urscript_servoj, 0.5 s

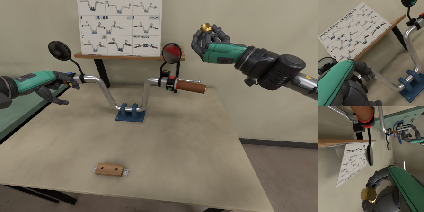R joints 73 68 -59 120 -13 -1 -34, 574 -123 456, 80 23 55, 2 91 -41, 26, tips 15 26 124, 23 67 125, 7 68 125, -10 43 56, -22 42 51. L joints 72 109 -67 126 99 -20 -3, 475 351 277, 44 -16 -88, -83 30 -47, 51, tips 15 -14 125, 24 -79 126, 6 -80 125, -10 -40 66, -21 -40 60. Torso joints 246. Base. Head 3 34. Camera 142 5 525, 75 4 -66, 5 -100 -1
servoj([1.2657, 1.1874, -1.0383, 2.0920, -0.2244, -0.0143, -0.5874]) # right
rq_move(185) # right
set_thumb([0.015, 0.026, 0.124]) # right
set_index([0.023, 0.067, 0.125]) # right
set_middle([0.007, 0.068, 0.125]) # right
set_ring([-0.010, 0.043, 0.056]) # right
set_little([-0.022, 0.042, 0.051]) # right
servoj([1.2650, 1.9010, -1.1640, 2.2070, 1.7301, -0.3515, -0.0552]) # left
rq_move(121) # left
set_thumb([0.015, -0.014, 0.125]) # left
set_index([0.024, -0.079, 0.126]) # left
set_middle([0.006, -0.080, 0.125]) # left
set_ring([-0.010, -0.040, 0.066]) # left
set_little([-0.021, -0.040, 0.060]) # left
set_torso([0.246])
set_base([0.000, 0.000, 0.0000])
set_head([0.0504, 0.6015])

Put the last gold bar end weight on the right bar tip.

servoj([0.8711, 1.1906, -0.6697, 1.9647, -0.4114, 0.3366, -1.0173]) # right
rq_move(225) # right
set_thumb([0.018, 0.057, 0.112]) # right
set_index([0.021, 0.048, 0.119]) # right
set_middle([0.006, 0.052, 0.117]) # right
set_ring([-0.011, 0.043, 0.056]) # right
set_thumb([0.016, -0.014, 0.125]) # left
set_index([0.024, -0.080, 0.126]) # left
set_middle([0.006, -0.081, 0.125]) # left
set_base([0.000, 0.000, 0.0004])
